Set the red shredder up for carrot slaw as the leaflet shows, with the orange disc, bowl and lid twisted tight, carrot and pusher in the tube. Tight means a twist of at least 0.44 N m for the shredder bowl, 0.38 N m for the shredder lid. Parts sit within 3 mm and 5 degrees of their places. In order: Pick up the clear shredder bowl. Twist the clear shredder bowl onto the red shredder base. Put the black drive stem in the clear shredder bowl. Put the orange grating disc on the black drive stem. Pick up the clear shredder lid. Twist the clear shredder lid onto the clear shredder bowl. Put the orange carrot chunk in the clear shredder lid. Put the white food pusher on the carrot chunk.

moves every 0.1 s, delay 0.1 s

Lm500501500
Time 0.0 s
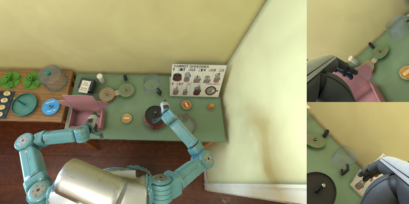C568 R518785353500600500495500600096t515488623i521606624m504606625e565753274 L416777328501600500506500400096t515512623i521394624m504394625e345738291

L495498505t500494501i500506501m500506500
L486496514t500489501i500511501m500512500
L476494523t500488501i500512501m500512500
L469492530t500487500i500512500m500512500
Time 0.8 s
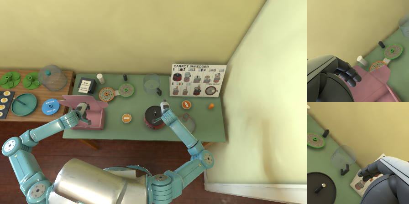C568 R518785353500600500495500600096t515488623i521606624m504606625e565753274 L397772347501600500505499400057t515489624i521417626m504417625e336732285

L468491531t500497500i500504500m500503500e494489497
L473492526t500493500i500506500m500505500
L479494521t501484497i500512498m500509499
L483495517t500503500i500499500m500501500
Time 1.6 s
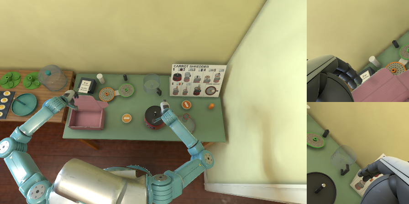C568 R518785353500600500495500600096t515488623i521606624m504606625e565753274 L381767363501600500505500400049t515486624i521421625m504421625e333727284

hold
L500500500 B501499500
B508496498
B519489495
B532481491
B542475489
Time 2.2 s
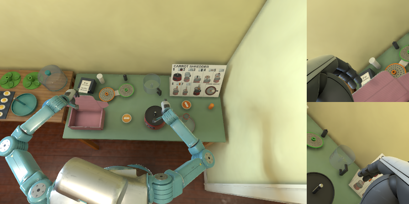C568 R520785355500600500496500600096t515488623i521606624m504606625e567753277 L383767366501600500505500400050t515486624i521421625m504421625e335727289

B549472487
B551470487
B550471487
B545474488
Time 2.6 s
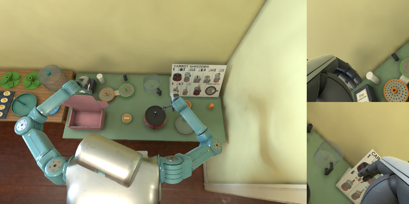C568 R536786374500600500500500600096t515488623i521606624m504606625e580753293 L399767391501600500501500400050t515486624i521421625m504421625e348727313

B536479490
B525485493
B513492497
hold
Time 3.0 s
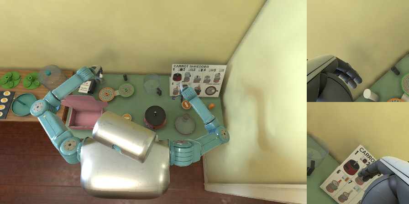C568 R550786389500600499503501600096t515488623i521606624m504606625e590753306 L414768410500600499498499400050t515486624i521421625m504421625e360727333

hold
hold
hold
hold
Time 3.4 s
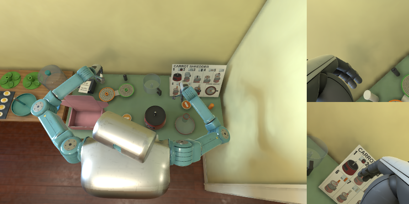C568 R550785388500600500503500600096t515488623i521606624m504606625e591753306 L413767409501600500498500400050t515486624i521421625m504421625e360727334

hold
hold
hold
R500503500 L500503500e501507500
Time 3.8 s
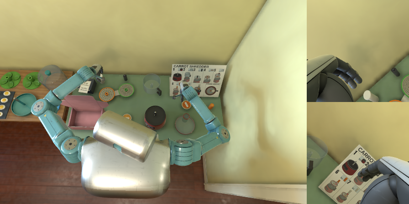C568 R550785389500600500503500600096t515488623i521606624m504606625e591753306 L414767409501600500498500400050t515486624i521421625m504421625e360727334

R500509500e498512500 L500509501e503520500
R500517500e497522500 L500517500e504532500
R500523500e496528499 L500524500e504539500
R501528500e496530498 L500529500e505541500
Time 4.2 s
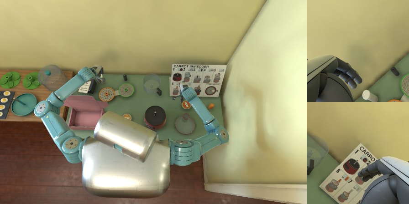C568 R550789389500600500502500600096t515488623i521606624m504606625e590758306 L414771410501600500498500400050t515486624i521421625m504421625e361734334

R500526500e497527499 L501526500e504536500
R500522500e499524501 L500521500e503531501
R500521500e499524501 L500521500e503531501
R500522500e499525501 L500522500e503532501
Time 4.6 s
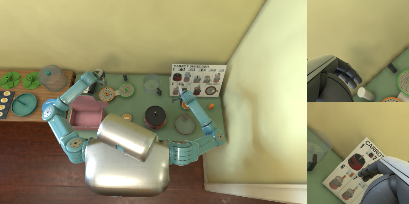C568 R550800389500600500503500600096t515488623i521606624m504606625e589769306 L414782410501600500498500400050t515486624i521421625m504421625e363750334

R500522501e498526501 L500523500e504533501
R500519501e498525501 L500519500e505533502
R500514500e499523502 L500513500e505530503
Re499513502 Le505519502
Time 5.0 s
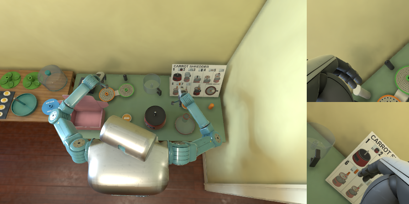C568 R550809389500600500503500600096t515488623i521606624m504606625e589780306 L414791410501600500498500400050t515486624i521421625m504421625e364763334

hold
hold
R500501499
hold
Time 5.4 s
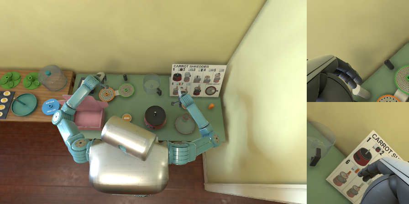C568 R550810389500600500503500600096t515488623i521606624m504606625e588783307 L414792410501600500498500400050t515486624i521421625m504421625e366768335

L500501500
R494502504501501500500t500506501i500494501m500494500
R484504510503501500500t500511501i500489501m500488500
R474506517505502500500t500511501i500488501m500488500
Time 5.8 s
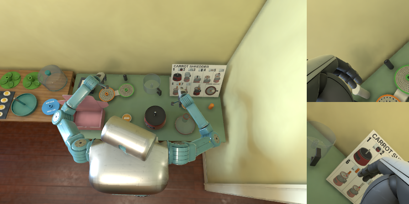C568 R549810389500600500503500600096t515490624i521604625m504605625e588784307 L414792410500600500498500400050t515486624i521421625m504421625e366768335

R466508522507503500500t500512500i500489500m500488500
R460509525508504499500t500512500i500489500m500488500
R455510528509504499500t500512500i500490500m500488500
R453510529510504499500t500512500i500489500m500488500
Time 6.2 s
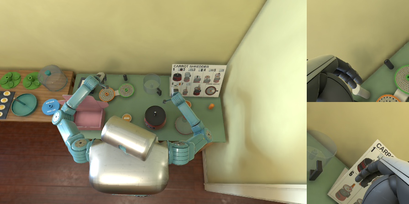C568 R536814398501600509507491599067t515505624i521588626m504588625e577790314 L414792410500600500498500400050t515486624i521421625m504421625e366768335

R453511529510504499500t500511500i500489500m500488500
R454511529510504499500t500510500i500488500m500488500
R453511530510504499500t500509500i500494500m500495500
R455512528509504499500t500504500i500494500m500495500
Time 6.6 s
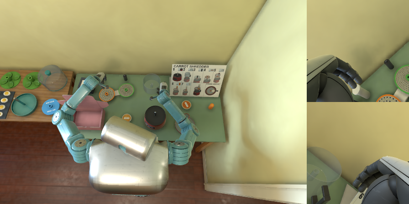C568 R517818411503598522513478597039t515519625i521573626m504573625e559796323 L414792410500600500498500400050t515486624i521421625m504421625e366768335

R459513526509504499500t500503500
R466515522508503499500t500501500m500499500e467498511
R474517517507502499500t500508498i500494498m500497499
R483519511505502500500t500502500i500499500m500499500
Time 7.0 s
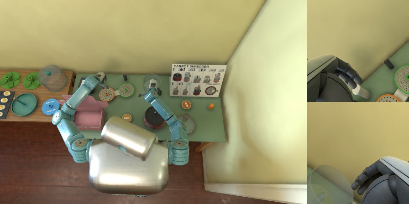C568 R500823422507594533517466592029t515524625i521568626m504568625e541796329 L414792410500600500498500400050t515486624i521421625m504421625e366768335

R489520507504502500500t500504499i500498499m500498499
R494515503t500498501i500502501m500500501
hold
R500502500501500500500m500501500
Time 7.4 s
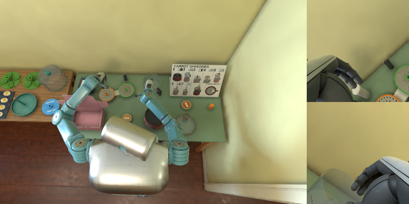C568 R494830426508592538519461590023t515528624i521565625m504567625e534796329 L414792410500600500498500400050t515486624i521421625m504421625e366768335

Ri500501500
hold
R501502499
R501509498
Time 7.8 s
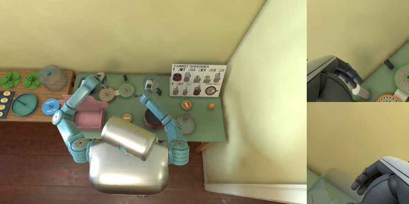C568 R494830426508592539519460590026t515526625i521567626m504568625e534797329 L414792410500600500498500400050t515486624i521421625m504421625e366768335

R501518496
R500526497
R500528499
R500526500
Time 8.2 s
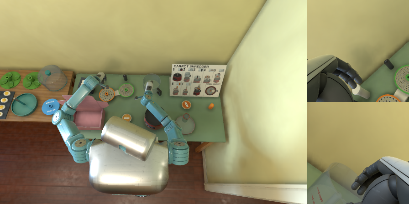C568 R495837425508592539519460590026t515526625i521567626m504568625e533798328 L414792410500600500498500400050t515486624i521421625m504421625e366768335

R500522500
R500518499
R500514499
R500508500
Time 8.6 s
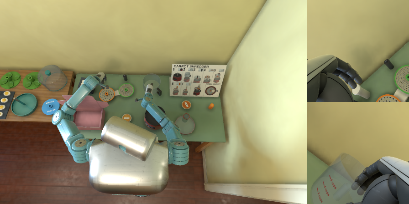C568 R495847425508592539519460590026t515526625i521567626m504568625e531798327 L414792410500600500498500400050t515486624i521421625m504421625e366768335

hold
hold
Rt500502500i500499500
Rt500506500i500494500m500496500 Lt500506500i500494500m500494500
Rt500506500 Lt500508500i500492500m500492500
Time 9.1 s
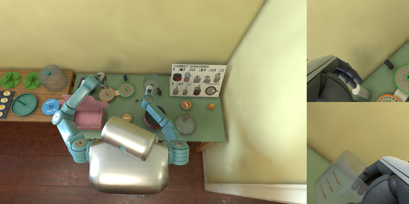C568 R495849425508592539519460590026t515526625i521567626m504568625e530798327 L414792410500600500498500400050t515486624i521421625m504421625e366768335

Rt500506500i500494500m500496500 Lm500493500
Rt500505500i500494500m500495500
Rt500505500i500494500
Rt500505499i500494499m500495500
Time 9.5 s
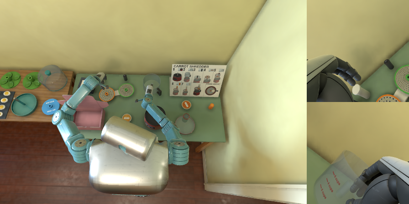C568 R495849425508592539519460590012t515533625i521560626m504562625e530798327 L414792410500600500498500400065t515493624i521413625m504413625e366768335

Rt500505499i500493499m500495500
Rt500505500m500495500
Rt500499500i500499500m500495500
Ri500501500m500495500
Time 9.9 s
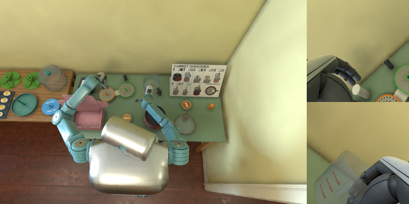C568 R495849425508592539519460590002t515538625i521554626m504556625e530798327 L414792410500600500498500400065t515493624i521413625m504413625e366768335

Rt500504499i500498500m500500499
Rt501511497i499494498m500499499
Rt501517495i499489496m500497498
Rt502518494i499488495m500495498
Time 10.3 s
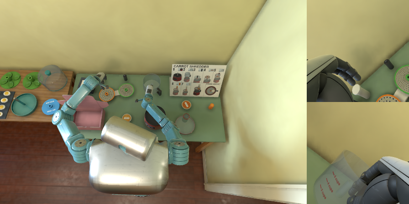C568 R495849425508592539519460590000t515539624i521553626m504555625e530798327 L414792410500600500498500400065t515493624i521413625m504413625e366768335

R500492500 L500493500
R500480500500498500500m500494497e512499502 L500482499
R504465498500495500500t502518493 L500470499
R510455495500492499500t502519493i499489495 L501464499
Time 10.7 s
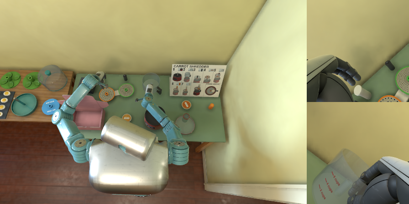C568 R495844425507592539518461590000t515540624i521552625m504555625e532798327 L413787409501600500498500400065t515494624i521413625m504413625e366767336

R519453491501489500500 L501463499
R528453487501488500500 L500467499
R536456482501487500500e559490491 L500472499500501501500
R539459480501487500500e562484489 L500477499
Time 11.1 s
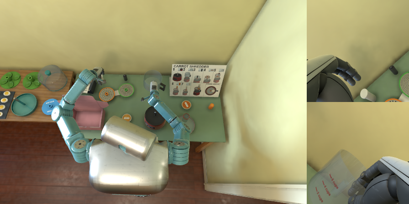C568 R503825420501592539504461592000t513540624i522552625m503555626e548798325 L414773409500600500498500400066t515494624i521413625m504413625e367761340

R541461480500487500500t505518493m501492496e561478486 L500484499
R541461480500487500500e558473484
R540462480501487500500e555468482
R538465481501488500500e550466481
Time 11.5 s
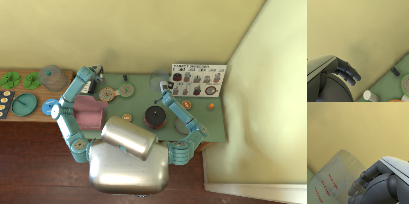C568 R520809412494592539486461591000t514540624i522552625m504555626e573790320 L414767409500600500497500400066t515494624i521413625m504413625e368757342

R533469484500490500500e542466482
R528473487500492500500
R523478490500493501500
R519482491501494501500
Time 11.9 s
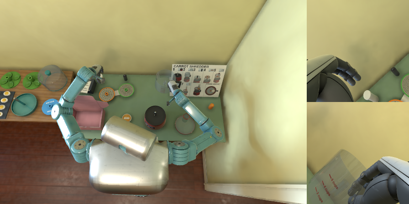C568 R532798405489592537474461588000t514540624i522552625m504555626e591776312 L414768409500600500497500400066t515494624i521413625m504413625e368757342

R512488494
R505495497t506518493
R501499500500500500500
hold
